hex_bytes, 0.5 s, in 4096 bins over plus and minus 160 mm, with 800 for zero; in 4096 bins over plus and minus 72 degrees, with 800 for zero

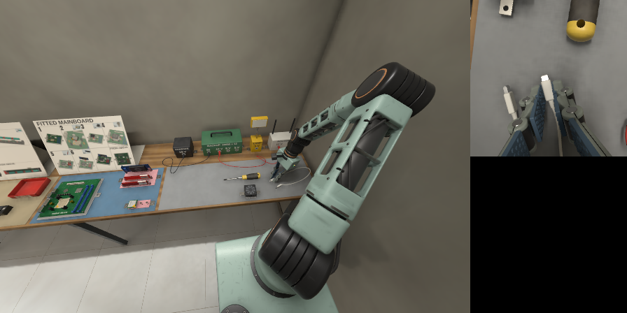R 214 727 456, -23 97 -10, -50 -3 87, 13. Camera 751, 0 77 64, 100 0 0

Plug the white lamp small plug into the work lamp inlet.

8058098058147F6804F3E
